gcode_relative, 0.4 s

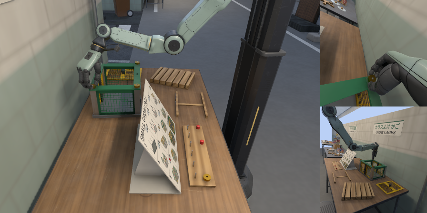R 744 29 196, 0 0 -100, 70 72 0, 20, tips 17 34 148, 30 73 150, 8 74 150, -13 49 73. Base. Camera 560 1072 737, -13 -83 -55, -99 13 3

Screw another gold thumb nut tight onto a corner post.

G91 G1 X-0.5 Y0.7 Z0.2 A0.2 B0.3 C-26.6 S5.2
M100 (thumb) 0.7 1.0 0.0
M100 (ring) 0.0 1.1 -2.8
